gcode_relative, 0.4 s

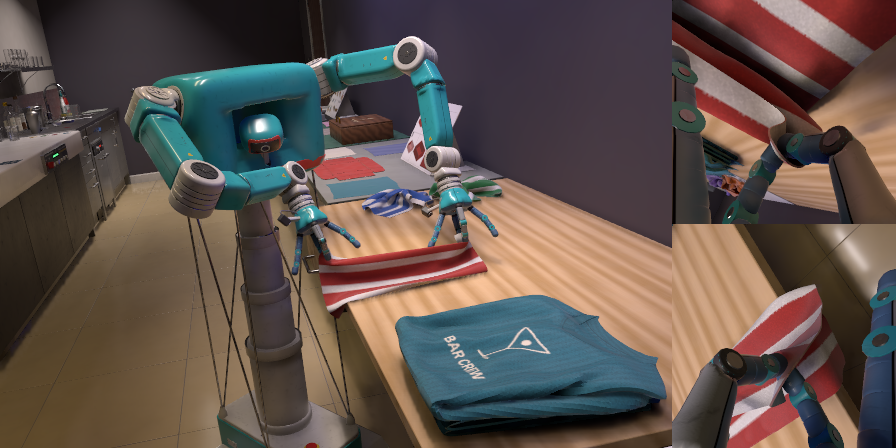R 388 -95 885, 60 -10 -80, -67 49 -56, 0, tips 0 -6 120, 83 0 119, 0 2 118, -75 0 122. L 573 188 870, 47 -32 -83, -59 58 -56, 0, tips 0 3 118, 83 0 119, 0 -5 120, -75 0 122. Base. Camera 1358 -986 1357, -69 66 -29, 71 70 -11

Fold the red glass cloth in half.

T1 G91 G1 X-13.5 Y1.8 Z-20.9 A-2.3 B-1.5 C1.4 S0.0
T2 G91 G1 X-25.0 Y8.9 Z-16.4 A-2.5 B-0.5 C2.8 S0.0
